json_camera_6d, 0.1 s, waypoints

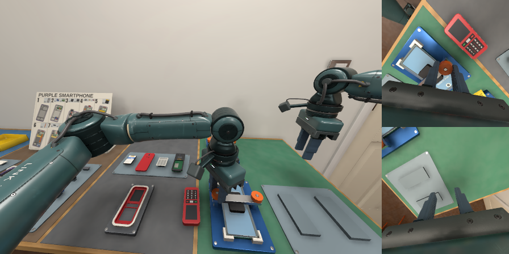R 355 75 401, 0 91 42, 29 -40 87, 41. L 74 183 354, 1 90 43, -45 -38 81, 27. Base. Camera 1206, 0 -90 -43
{"right": {"position": [0.355, 0.075, 0.401], "rotation": [-0.958, -0.117, 0.261, 0.286, -0.404, 0.869], "gripper": 0.041}, "left": {"position": [0.074, 0.183, 0.354], "rotation": [-0.892, 0.199, -0.406, -0.452, -0.379, 0.807], "gripper": 0.027}, "base": [0.000, 0.000, 0.000]}

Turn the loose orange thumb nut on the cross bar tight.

{"right": {"position": [0.355, 0.076, 0.401], "rotation": [-0.956, -0.126, 0.266, 0.294, -0.409, 0.864], "gripper": 0.041}, "left": {"position": [0.074, 0.184, 0.355], "rotation": [-0.894, 0.196, -0.404, -0.449, -0.379, 0.809], "gripper": 0.021}, "base": [0.000, 0.000, 0.000]}
